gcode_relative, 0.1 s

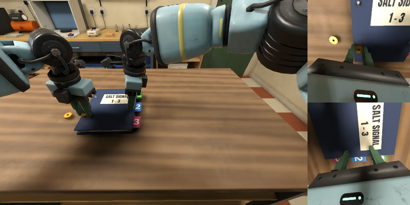R 598 4 41, 2 21 -98, 100 -4 1, 60. L 569 157 44, 0 0 -100, -39 -92 -1, 23. Base. Head -11 41. Camera 236 -16 342, 74 -14 -66, -19 -98 0

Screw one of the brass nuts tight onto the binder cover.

T2 G91 G1 X-0.2 Y0.3 Z-0.3 A-0.1 B0.0 C-11.7 S12.2
